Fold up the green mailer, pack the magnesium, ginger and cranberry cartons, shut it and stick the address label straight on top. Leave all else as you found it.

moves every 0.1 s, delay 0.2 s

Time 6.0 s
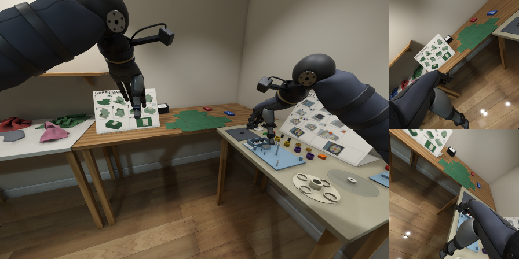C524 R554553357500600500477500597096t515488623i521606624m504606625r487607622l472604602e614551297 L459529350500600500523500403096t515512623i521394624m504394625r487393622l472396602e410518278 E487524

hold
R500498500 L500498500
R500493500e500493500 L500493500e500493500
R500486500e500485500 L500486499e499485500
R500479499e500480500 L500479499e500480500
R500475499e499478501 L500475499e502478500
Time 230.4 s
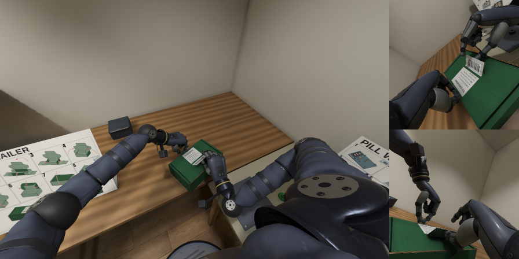C545 R510635340465550579496415552014t518524624i516563625m507543574r490540565l479540559e593593316 L482644352509599505414511450000t517459622i516444624m506456572r490460564l479461559e416595272 E472545

Lt500499500
Rt499500500 Li500501500
Lt500499500i500501499
Rt500499500 L500498500
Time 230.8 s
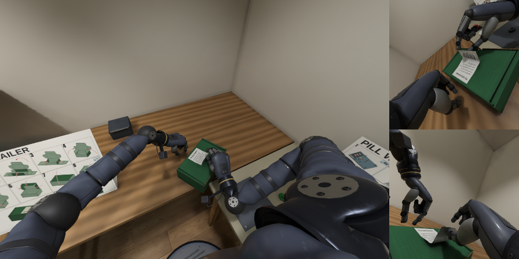C545 R513634342467550580497415552009t514529624i516563626m507543574r490540566l479539560e595592316 L482646352509599505414510450006t515468625i515439626m507456574r490460566l478461560e417595271 E472545

R500502500t500498500 L500483500500498500500
R501503500 L501468500500494500500
R502503499t500498500 L507474497501486500500
R503503498 L516489492501479499500
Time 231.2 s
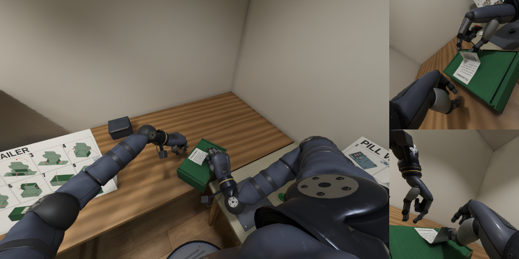C545 R514635342467550580497415552010t514528624i516563626m507543574r490540566l479539560e595592315 L482643352509599505415510449004t515467625i516440625m507456574r490460566l478461560e416594271 E472545

R503503498t501499500 L523497489501476499500
R503503498 L526499489501476499500
R503503497 L531501488501480498500
R503503498t501499501 L533504488500486499500e521511503
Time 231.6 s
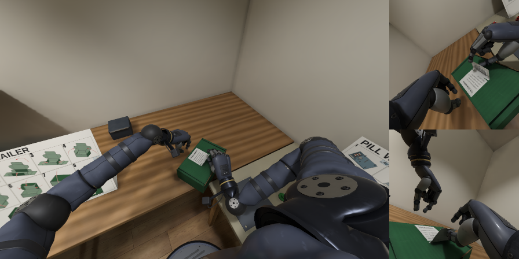C545 R514636341467550580497415552012t514526624i516563626m507543574r490540566l479539560e595592315 L486636350508599508429512431004t515467625i516440625m507456574r490460566l478461560e413594270 E472545

L529510490499493501500e519502507
L522516494498497502500e515496509
L513517497e510498505
R499500500 L506515498499500500500
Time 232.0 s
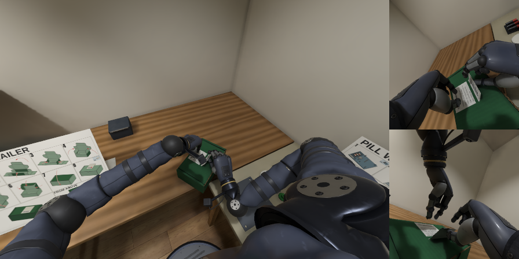C545 R516637341467550580497415552011t515527624i516563626m507543574r490540566l479539560e595592315 L501638345506599511449512415004t515467625i516440625m507456574r490460566l478461560e420598271 E472545

Rt500497500 L501512498
L500509499
L499508500
Lt501501500
